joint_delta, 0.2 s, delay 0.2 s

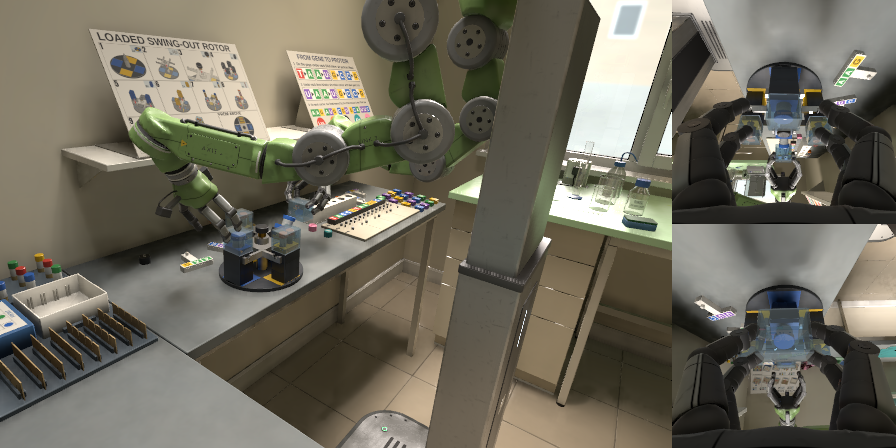R joints 1 -17 48 73 86 -126 -127, 452 -42 154, 0 64 -76, -100 0 0, 52, tips 18 -34 146, 18 35 146, -18 35 146, -18 -34 146. L joints 28 -19 78 40 86 -144 -144, 448 264 172, 0 -51 -86, 100 -1 1, 77, tips 18 47 146, 18 -46 146, -18 -47 147, -18 47 146. Torso joints 810. Base. Camera -255 838 527, 52 -78 -35, -82 -58 7

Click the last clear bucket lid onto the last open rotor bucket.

R484501498503490514505485t500523493i500465488m500466489r500533489 L500500500500500500500501t500500500i500500500m500500500r500501500 B500500500
